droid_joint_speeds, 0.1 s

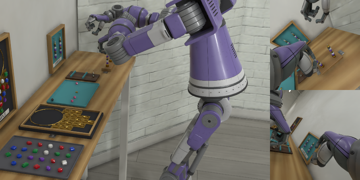R joints 62 27 -27 52 113 -67 -80, 614 -134 155, 26 62 -74, 30 68 67, 8, tips 17 31 106, 18 64 108, 6 43 74, -10 40 66. L joints 70 11 -74 98 22 -94 75, 477 -58 80, 0 0 -100, -100 -4 0, 1, tips 18 -35 106, 18 -58 108, 6 -44 68, -10 -42 61. Torso joints 519. Base. Camera -265 1495 729, 32 -84 -44, -93 -37 4

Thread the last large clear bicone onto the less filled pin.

[0.00, 0.00, 0.00, 0.00, 0.00, 0.00, 0.00, 0.92, 0.000, 0.000, 0.000, 0.000, 0.000, 0.000, 0.000, 0.000, 0.000, 0.000, 0.000, 0.000, 0.00, 0.00, 0.00, 0.00, 0.00, 0.00, 0.00, 0.97, 0.004, 0.011, 0.001, 0.000, -0.010, -0.001, 0.000, 0.000, 0.000, 0.000, 0.000, 0.000, 0.000, 0.000, 0.000, 0.00]
